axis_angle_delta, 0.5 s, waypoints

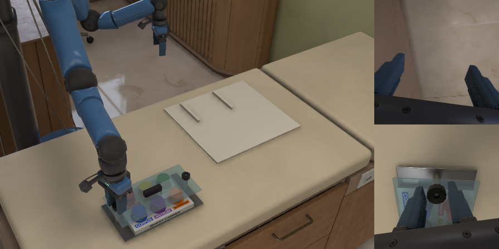R 151 -852 860, 0 0 -100, -48 88 0, 35. L 529 67 816, 0 0 -100, 0 100 0, 94. Base. Camera 30 -1774 1925, 26 73 -63, 95 -30 4

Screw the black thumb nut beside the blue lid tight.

right position: 0.0 0.0 0.0; rotation: 0.03 -0.03 -1.00 2.5; gripper: 1.7
left position: 0.0 0.0 0.0
base: 0.0 0.0 0.0
